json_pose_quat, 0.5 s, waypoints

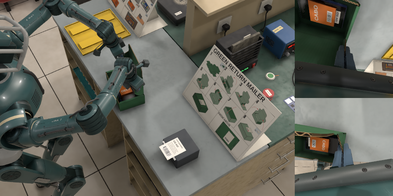R 548 -110 1003, 25 9 -96, 37 -93 1, 2. L 546 83 1008, 28 0 -96, -2 100 0, 2. Base. Camera 247 -1022 2278, 21 54 -82, 93 -38 -1
{"right": {"position": [0.548, -0.110, 1.003], "rotation": [0.021, -0.972, -0.189, -0.134], "gripper": 0.002}, "left": {"position": [0.546, 0.083, 1.008], "rotation": [0.142, -0.011, 0.990, 0.001], "gripper": 0.002}, "base": [0.000, 0.000, 0.000]}

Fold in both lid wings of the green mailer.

{"right": {"position": [0.534, -0.095, 0.998], "rotation": [-0.009, -0.981, 0.034, -0.193], "gripper": 0.000}, "left": {"position": [0.534, 0.081, 1.002], "rotation": [0.197, -0.030, 0.980, 0.001], "gripper": 0.000}}
